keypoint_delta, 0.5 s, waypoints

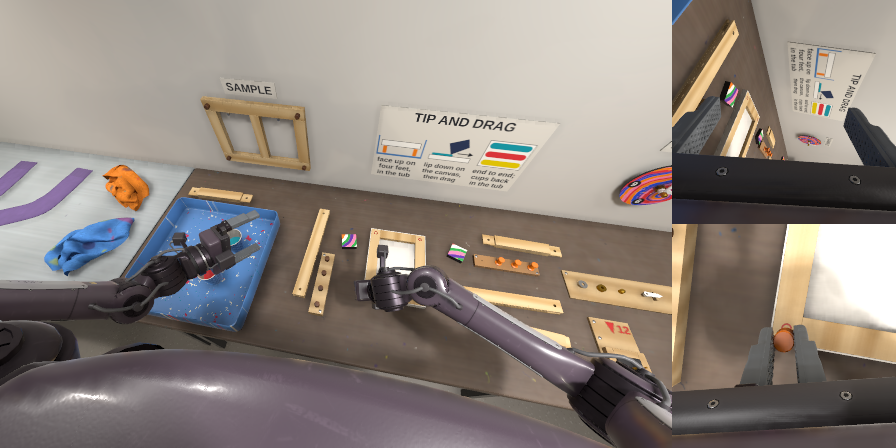R 97 704 273, -5 92 38, 100 3 7, 17. L -206 564 365, 69 26 67, 18 -97 18, 110. Base. Camera 767, 0 82 57, 100 0 0

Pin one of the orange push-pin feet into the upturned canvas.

R502514507512500502479500500 L500500500 B500500500
